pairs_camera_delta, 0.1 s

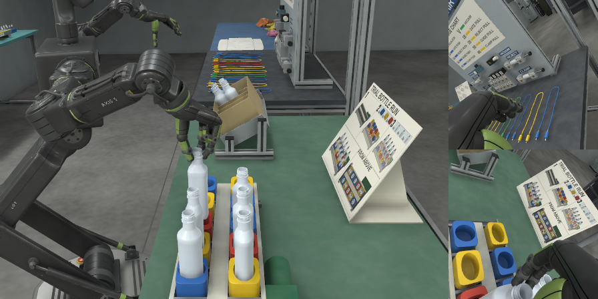R -58 9 972, 1 92 39, 72 -27 64, 15, tips 16 31 124, 24 60 125, 6 61 125, -10 43 56, -22 42 51. L -237 -461 1903, 28 80 53, -79 51 -35, 96, tips 15 12 123, 21 -106 124, 4 -106 125, -13 -107 122, -28 -104 102. Base. Camera 654, -2 -92 -39

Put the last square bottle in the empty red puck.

R: position x=-2 y=+6 z=+7 rotation rx=+0.7 ry=-2.0 rz=-1.3 grip=-14 thumb thumb_x=+2 thumb_y=+21 thumb_z=-7 index index_x=-2 index_y=-12 index_z=-4 middle middle_x=+0 middle_y=-9 middle_z=-4 ring ring_x=+0 ring_y=-1 ring_z=+0 little little_x=+0 little_y=+0 little_z=+0 | L: position x=+0 y=+0 z=+0 rotation rx=-0.1 ry=+0.0 rz=+0.0 | base forward=+0 left=+0 turn_left=+0.0
